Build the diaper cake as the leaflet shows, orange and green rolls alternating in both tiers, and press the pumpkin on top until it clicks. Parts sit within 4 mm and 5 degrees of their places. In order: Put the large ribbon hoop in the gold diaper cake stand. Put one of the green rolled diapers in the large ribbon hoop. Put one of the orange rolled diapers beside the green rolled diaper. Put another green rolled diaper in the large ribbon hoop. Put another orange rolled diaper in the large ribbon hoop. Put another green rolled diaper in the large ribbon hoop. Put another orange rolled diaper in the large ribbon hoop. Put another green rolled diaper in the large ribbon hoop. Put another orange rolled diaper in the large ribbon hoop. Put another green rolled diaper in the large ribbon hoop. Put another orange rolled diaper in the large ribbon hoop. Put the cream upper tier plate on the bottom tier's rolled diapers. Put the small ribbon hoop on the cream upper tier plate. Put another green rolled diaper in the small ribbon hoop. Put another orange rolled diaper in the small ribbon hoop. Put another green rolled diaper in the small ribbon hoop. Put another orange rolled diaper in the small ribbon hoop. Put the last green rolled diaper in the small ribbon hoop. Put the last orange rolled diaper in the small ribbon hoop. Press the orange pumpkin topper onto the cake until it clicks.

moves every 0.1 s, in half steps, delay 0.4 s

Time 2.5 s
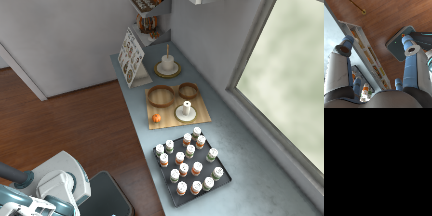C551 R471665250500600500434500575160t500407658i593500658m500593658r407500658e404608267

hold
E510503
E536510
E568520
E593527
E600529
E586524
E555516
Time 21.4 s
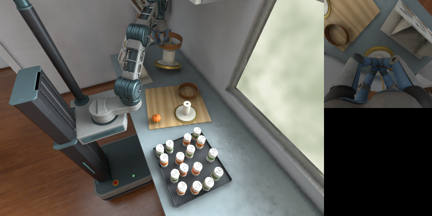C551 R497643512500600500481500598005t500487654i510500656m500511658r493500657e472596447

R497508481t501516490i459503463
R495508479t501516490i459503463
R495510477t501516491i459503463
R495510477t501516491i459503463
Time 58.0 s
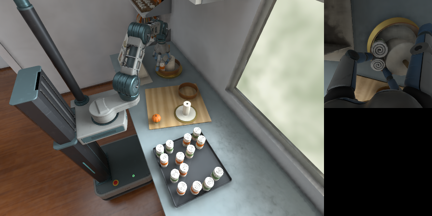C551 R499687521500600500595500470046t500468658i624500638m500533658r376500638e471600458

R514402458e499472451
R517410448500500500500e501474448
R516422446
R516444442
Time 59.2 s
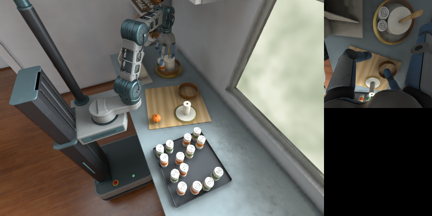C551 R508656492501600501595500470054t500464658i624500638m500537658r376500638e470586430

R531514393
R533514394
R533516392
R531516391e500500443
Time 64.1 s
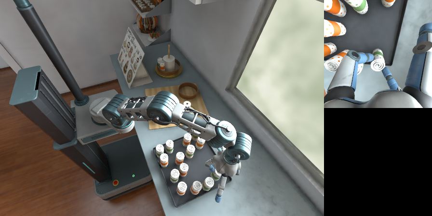C551 R564692314500600500595500470040t500471658i624500638m500529657r377500639e500613345

R500394500i499500500
R496404514i501500499
R492428531500498502500e499476534
R486454559500494502500i499500501e483450550
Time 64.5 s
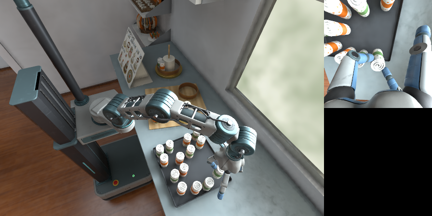C551 R564680314500600500595500470039t500471657i620500642m500529657r382500643e499610346

R480480588500492502500e461432559
R471494603500490500500
R469498607500490500500
R472498611502490500500
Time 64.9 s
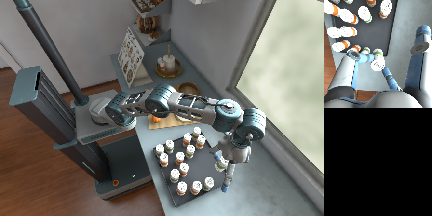C551 R563662318500600500596500471039t500471657i620500642m500529657r382500643e499607349

R470498611502490502500
R468498609502490502500
R470498609500490502500
R472498609500490500500
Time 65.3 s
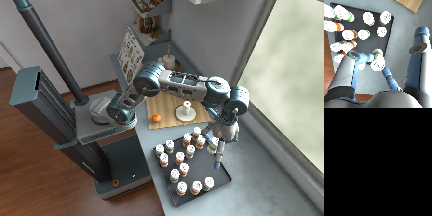C551 R556661342501600500598499479039t500471657i618500644m500529657r382500643e487591364

R472498609502490500500
R470498609502490502500
R471498607502490502500
R472498609500490502500
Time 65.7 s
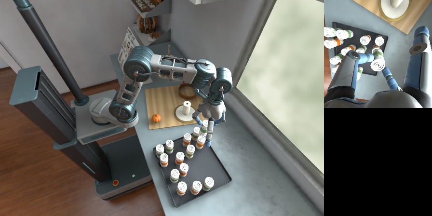C551 R550660363500600499599499485039t500471657i618500644m500529657r382500643e480586373

R473498607500490500500
R472498609502490500500
R470498609502490502500e488498529
R471498607502490502500
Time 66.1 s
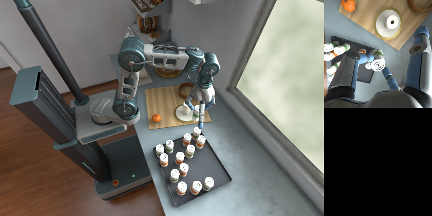C551 R544660385500600500600500492039t500471657i618500644m500529657r382500643e473582382

R473498607500490500500
R472498609500490500500
R470500609502490500500
R471500607502490500500
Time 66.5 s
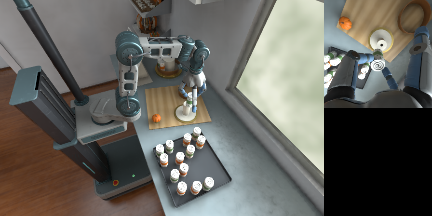C551 R538660409500600500600500499039t500471657i618500644m500529657r382500643e469581390

R471498607502490500500
R472498609500490500500
R472498609500490500500
R472498609502490500500
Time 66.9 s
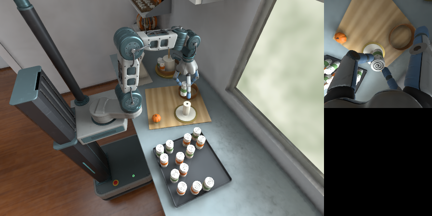C551 R531659434500600500600500507039t500471657i618500644m500529657r382500643e468581401

R472498609502490500500
R471500607500490500500
R470500609500490500500
R472498609502490500500
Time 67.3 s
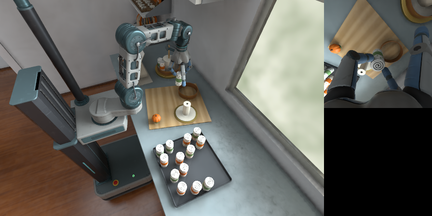C551 R524659457500600500599500514039t500471657i618500644m500529657r382500643e469582412

R473498607502490500500
R471500607502490500500
R470500609502490498500
R473502603500490498500
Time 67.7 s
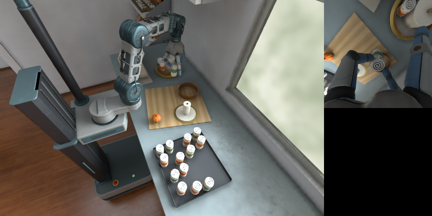C551 R519659478500600499598500521039t500471657i618500644m500529657r382500643e470583423

R477506594500490500500
R482522570502492500500
R490548539
R496558516
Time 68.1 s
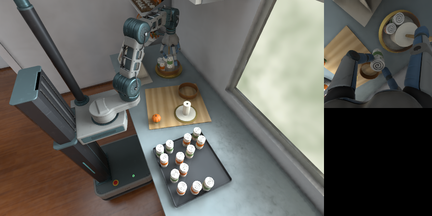C551 R512659500500600500596500528039t500471657i618500644m500529657r382500643e471588439

R499550504
R500532500
hold
hold
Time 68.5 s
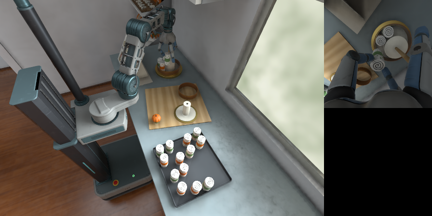C551 R509666513500600500595501532039t500471657i618500644m500529657r382500643e472593451

hold
hold
hold
R497510504498500498500
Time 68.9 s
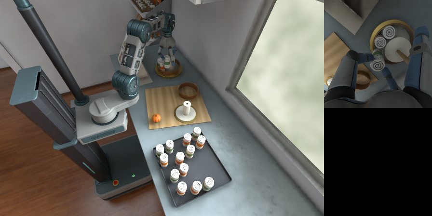C551 R509671513500600500595500532039t500471657i618500644m500529657r382500643e472594452

R495522509499500496500
R492538511
R495548505501500496500
R500552502
R500550500
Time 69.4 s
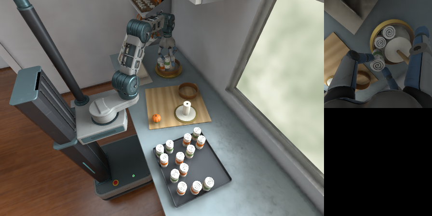C551 R509673514501600500595499532039t500471657i618500644m500529657r382500643e472594453

R500538500
R500522500t500501500e510510499
R500510500m500499500e508508497
Rt500499500m500501500e502502498
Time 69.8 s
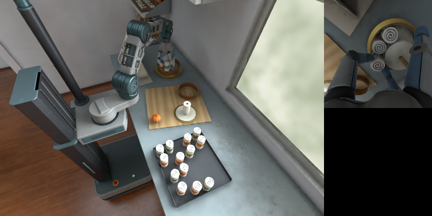C551 R508684515503600500595498532039t500471657i618500644m500529657r382500643e472597456

Rt500497500m500503500
R498500500
hold
Ri501500499r499500499
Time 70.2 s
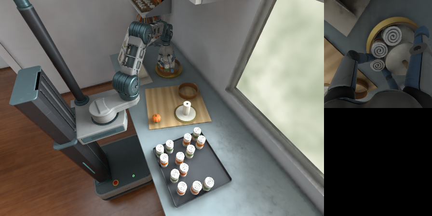C551 R508687515503600500595497532040t500471657i618500644m500530658r382500643e473598456

Ri504500497r497500497
Ri505500496r496500497
Ri504500496
hold
Rt500499500i502500498r498500498
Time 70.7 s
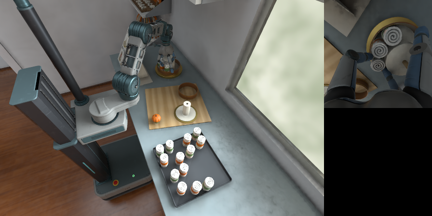C551 R508687515503600500595497532045t500468657i618500643m500532658r382500642e473598456

R500492500
R500478500500500502500
R501462492499500504500t500496500m500504500
R501450478499500504500
R503456452
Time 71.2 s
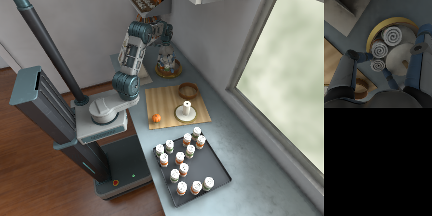C551 R508687515503600500595497532046t500468657i623500639m500532658r377500639e473598455

R505476422500498502500
R506494400500496502500
R505500390
R503502389500498500500
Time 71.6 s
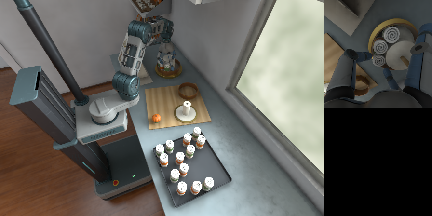C551 R508679512501600500595499532052t500464657i624500638m500535658r376500638e472594450

R503502389500496500500
R506502388
R506502388498498502500
R505502390498498502500
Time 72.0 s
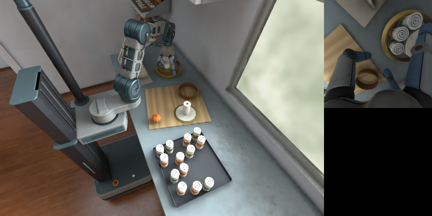C551 R509677491501600500594499534054t500464657i624500638m500536658r376500638e471586432

R505502390498496502500
R503502389
R503502389
R505502390500498500500
